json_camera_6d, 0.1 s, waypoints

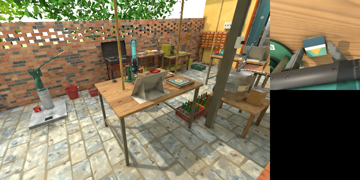R 6 -229 1939, 5 89 45, 65 -37 66, 68. Base. Camera 697, -5 -89 -45
{"arm": {"position": [0.006, -0.229, 1.939], "rotation": [-0.757, -0.258, 0.600, 0.651, -0.367, 0.664], "gripper": 0.068}, "base": [0.000, 0.000, 0.000]}

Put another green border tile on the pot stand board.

{"arm": {"position": [0.006, -0.221, 1.944], "rotation": [-0.756, -0.264, 0.599, 0.653, -0.366, 0.663], "gripper": 0.068}, "base": [0.000, 0.000, 0.000]}
